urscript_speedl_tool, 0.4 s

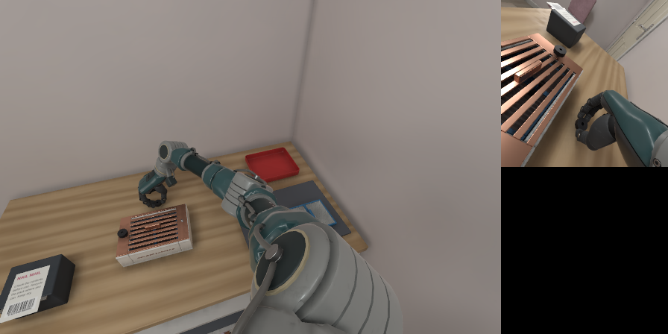R -333 666 508, 1 100 -1, -96 1 -28, 18, tips 14 29 124, 24 61 125, 6 63 126, -10 43 56, -22 42 51. Base. Head -64 44. Camera 694, 0 69 72, 100 0 0

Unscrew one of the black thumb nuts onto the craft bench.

speedl(in_tool([-0.001, 0.002, 0.019, -0.02, 0.00, 0.05]), a=5)
rq_move(246)
set_thumb([0.000, 0.000, 0.000])
set_index([0.000, 0.000, 0.000])
set_middle([0.000, 0.000, 0.000])
set_ring([0.000, 0.000, 0.000])
set_little([0.000, 0.000, 0.000])
set_base([0.000, 0.000, 0.000])
set_head([0.00, 0.00])
